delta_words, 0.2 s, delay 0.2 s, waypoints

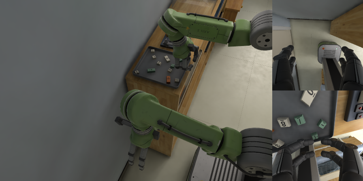R 173 720 626, 37 93 1, 52 -21 83, 16, tips 18 -16 131, 18 16 130, -18 16 130, -18 -16 131. L -32 687 248, 0 100 0, 43 0 90, 126, tips 18 74 147, 18 -74 147, -18 -74 147, -18 74 147. Base. Camera 749, -8 82 56, 100 9 0

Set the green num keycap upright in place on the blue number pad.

R down 2 tipaway 4 cw 1 tipright 3 close 1t500500500i500500500m500500500r500500500 L away 1 B500500500
